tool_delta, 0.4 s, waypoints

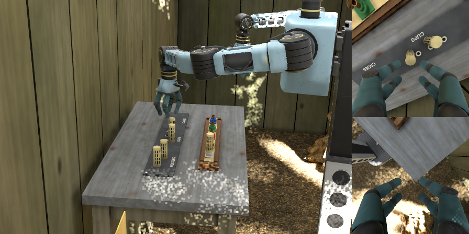R 291 556 2069, 0 100 0, -66 0 75, 34, tips 18 -25 131, 19 25 131, -19 25 131, -19 -26 131. L -22 634 1774, -1 100 0, -61 0 -79, 36, tips 19 26 131, 19 -26 131, -19 -26 131, -19 26 131. Base. Camera 734, 0 35 94, 100 -1 0

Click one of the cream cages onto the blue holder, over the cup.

R500500500500500500501t500500500i500500500m500500500r500500500 L500500530501500500501t500499500i500500500m500500500r500500500 B500500500
